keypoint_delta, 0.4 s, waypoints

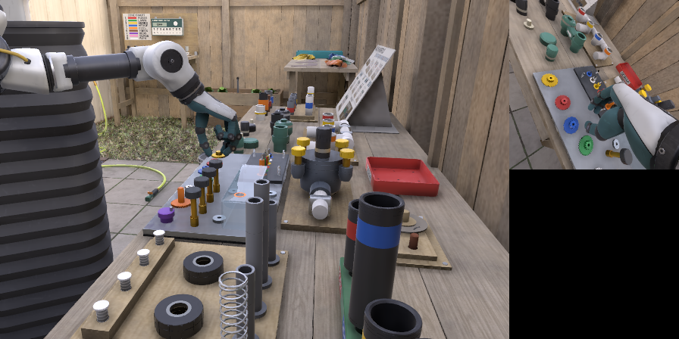R -82 256 866, 0 100 0, 91 0 41, 22, tips 15 28 124, 24 64 125, 6 65 125, -10 40 66, -21 39 59. Base. Camera 326, 0 33 94, 100 0 0

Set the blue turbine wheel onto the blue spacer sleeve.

R474513507504500501495500499t499501500i500501500m500501500r500500501l500500500 B500500500
